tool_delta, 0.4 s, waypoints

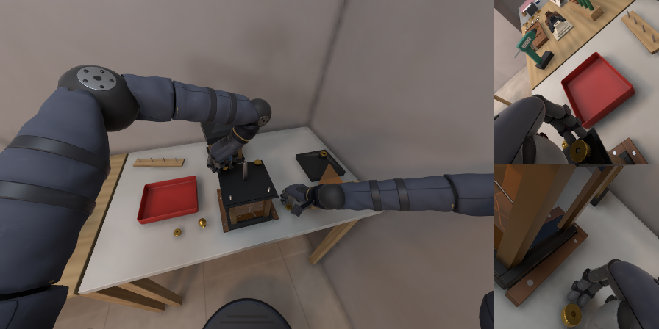R 165 575 347, -4 100 0, -45 -1 89, 34, tips 16 23 124, 24 71 125, 7 72 125, -10 40 66, -21 39 59. L -77 410 400, 0 100 0, 98 0 20, 30, tips 14 -25 124, 24 -70 126, 6 -69 125, -10 -40 61, -22 -40 56. Base. Head 0 45. Camera 590, 0 71 71, 100 0 0

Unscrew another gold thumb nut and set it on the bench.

R500500500t500500500i500500500m500500500r500500500l500500500 L499499499500500597501t500499500i500500500m500500500r500499504l500500502 B500500500 E500500
